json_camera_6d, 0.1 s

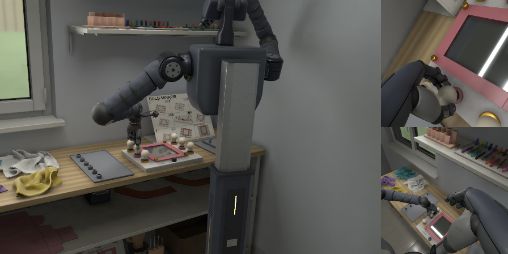R 100 -468 1756, -30 94 -16, -85 -19 49, 96, tips 15 -12 123, 21 106 124, 4 106 125, -13 107 122, -28 104 102. L -272 100 1951, -2 100 5, 15 5 -99, 30, tips 15 -24 124, 24 -69 125, 6 -69 125, -10 -40 60, -21 -40 55. Base. Camera 1503, 5 -96 -28
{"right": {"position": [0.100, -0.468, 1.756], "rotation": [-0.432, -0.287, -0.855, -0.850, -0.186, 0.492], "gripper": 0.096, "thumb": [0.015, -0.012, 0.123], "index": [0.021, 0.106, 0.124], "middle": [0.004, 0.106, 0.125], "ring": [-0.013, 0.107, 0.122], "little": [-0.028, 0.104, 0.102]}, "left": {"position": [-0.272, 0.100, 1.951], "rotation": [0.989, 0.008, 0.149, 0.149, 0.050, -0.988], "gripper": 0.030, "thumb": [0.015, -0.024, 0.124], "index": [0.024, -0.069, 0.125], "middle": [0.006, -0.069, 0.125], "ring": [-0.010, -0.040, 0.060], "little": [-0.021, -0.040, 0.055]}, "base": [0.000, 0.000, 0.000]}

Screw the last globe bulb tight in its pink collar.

{"right": {"position": [0.099, -0.468, 1.756], "rotation": [-0.432, -0.288, -0.855, -0.850, -0.186, 0.492], "gripper": 0.096, "thumb": [0.015, -0.012, 0.123], "index": [0.021, 0.106, 0.124], "middle": [0.004, 0.106, 0.125], "ring": [-0.013, 0.107, 0.122], "little": [-0.028, 0.104, 0.102]}, "left": {"position": [-0.271, 0.100, 1.951], "rotation": [0.950, 0.134, -0.284, -0.289, 0.019, -0.957], "gripper": 0.015, "thumb": [0.017, -0.039, 0.121], "index": [0.023, -0.061, 0.123], "middle": [0.006, -0.063, 0.123], "ring": [-0.010, -0.041, 0.058], "little": [-0.021, -0.040, 0.053]}, "base": [0.000, 0.000, 0.000]}
